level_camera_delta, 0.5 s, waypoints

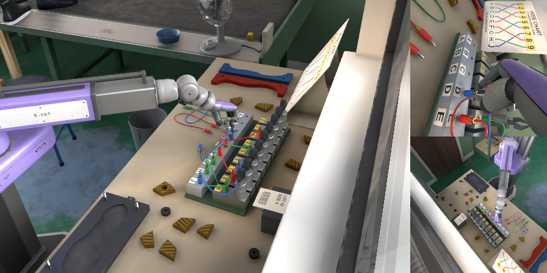R 46 882 1169, 28 90 -32, 76 0 65, 0, tips 14 42 122, 16 64 122, 6 35 78, -8 30 71, -18 31 63. Base. Camera 962, -3 61 79, 100 4 0

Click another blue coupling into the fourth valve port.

R497439503502499492506t500488499i500509500m500501502r500500503l501500503 B500500500
